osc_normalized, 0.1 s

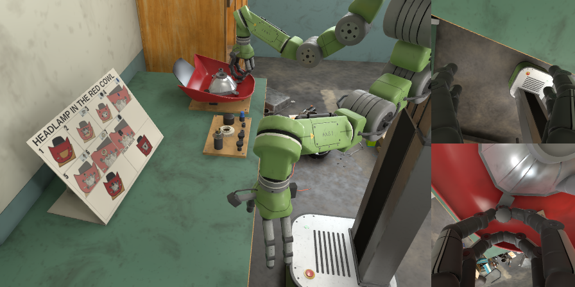R 511 -387 55, 0 0 -100, 91 -42 0, 17, tips 18 -15 145, 18 17 145, -18 4 140, -18 -4 140. L 362 506 126, 0 0 -100, 36 -93 0, 126, tips 18 74 147, 18 -74 147, -18 -74 147, -18 74 147. Base. Camera 386 979 730, 14 -78 -61, -99 -17 -2

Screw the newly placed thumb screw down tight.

[-0.004, 0.001, -0.001, 0.000, 0.004, -0.029, 0.97, 0.000, 0.000, 0.000, 0.000, 0.000, 0.000, 0.000, 0.000, 0.000, 0.000, 0.000, 0.000, 0.000, 0.000, 0.000, 0.000, 0.000, 0.000, -1.00, 0.000, 0.000, 0.000, 0.000, 0.000, 0.000, 0.000, 0.000, 0.000, 0.000, 0.000, 0.000, 0.000, 0.000, 0.000]
